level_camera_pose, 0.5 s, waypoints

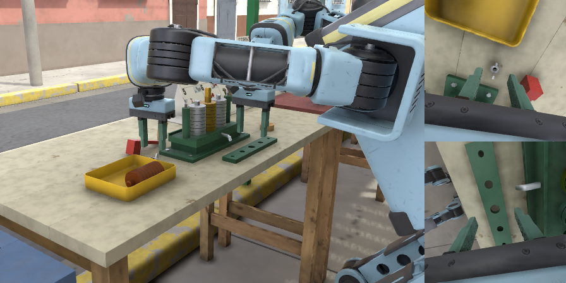R 118 340 1175, 0 100 -1, -82 1 57, 66. L -149 350 1072, 1 100 0, -89 1 46, 46. Base. Camera 1201, 0 30 95, 100 -1 0
R529585544500600499418501557066 L463588518501600500411501546046 B500500500

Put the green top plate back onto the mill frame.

R530597544500600500418500557066
